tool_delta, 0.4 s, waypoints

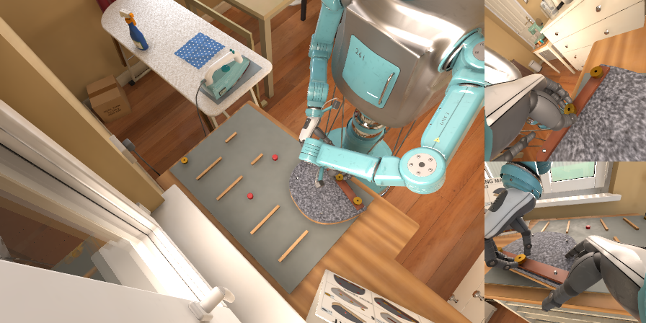R 161 988 538, 41 70 -59, -85 4 -53, 67, tips 15 -12 123, 16 97 126, 6 44 75. L 217 976 439, 0 100 0, -98 0 -17, 22, tips 16 -29 124, 24 -66 124, 6 -66 126. Base. Camera 1043, -11 88 47, 99 12 0

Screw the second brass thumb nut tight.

R495498505502500502498t500500500i497496501m500500501 L501500500500500500518t499509500i500490500m500492499 B500500500
